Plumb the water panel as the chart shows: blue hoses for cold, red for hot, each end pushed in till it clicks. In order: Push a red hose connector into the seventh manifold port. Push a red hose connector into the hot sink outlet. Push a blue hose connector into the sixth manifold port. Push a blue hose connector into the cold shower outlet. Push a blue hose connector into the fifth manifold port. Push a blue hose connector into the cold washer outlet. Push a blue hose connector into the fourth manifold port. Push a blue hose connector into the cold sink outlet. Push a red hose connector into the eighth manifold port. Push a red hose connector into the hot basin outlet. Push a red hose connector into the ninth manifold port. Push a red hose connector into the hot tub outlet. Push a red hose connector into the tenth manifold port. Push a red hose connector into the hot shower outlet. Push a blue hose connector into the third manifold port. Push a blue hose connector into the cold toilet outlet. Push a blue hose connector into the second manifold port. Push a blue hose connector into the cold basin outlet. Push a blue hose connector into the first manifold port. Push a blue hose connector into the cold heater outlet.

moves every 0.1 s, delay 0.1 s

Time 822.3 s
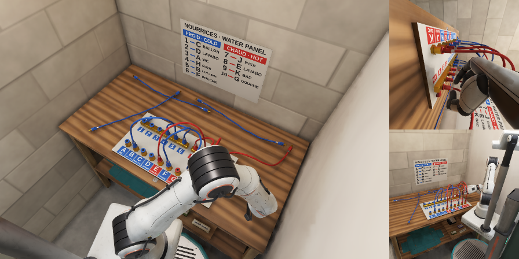C554 R533757384518560578406488531010t524544655i525589657m509562603r486557591l469556581e506631312

R515486477486529505500r500500502l501500502
R519483478489531505500
R523480480492532504500
R527476483495533502500l500500501
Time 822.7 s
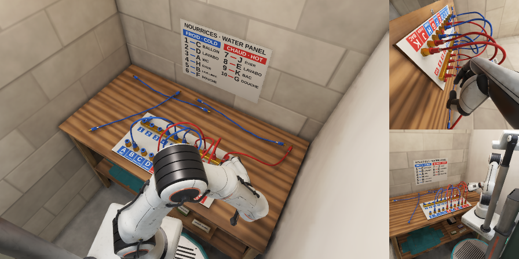C554 R542751373542575551431490571009t524544655i525589657m509561605r486557594l470555584e488618305

R531472487498533501500
R535466491503533501500
R539462495507532500500
R540461501510530500500
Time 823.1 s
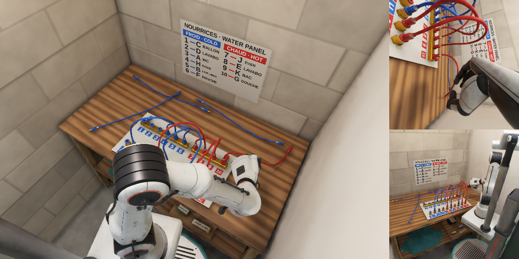C554 R557738366558577525474488596009t524544655i525589657m509561605r486557594l470555585e470611301

R541460506512530500500
R538463510514528501500
R535467514516525502500
R531473517517523503500
